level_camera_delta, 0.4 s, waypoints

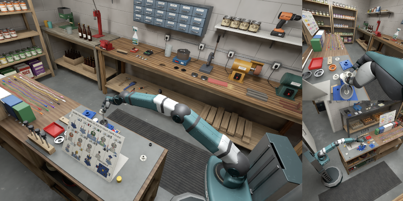R -260 751 834, -51 84 -20, -36 0 93, 8, tips 15 31 124, 16 62 125, 6 45 63. Base. Camera 1008, 6 61 79, 100 -9 0

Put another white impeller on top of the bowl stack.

R500511500500500500492t500507498i501494498m500500500 B500500500
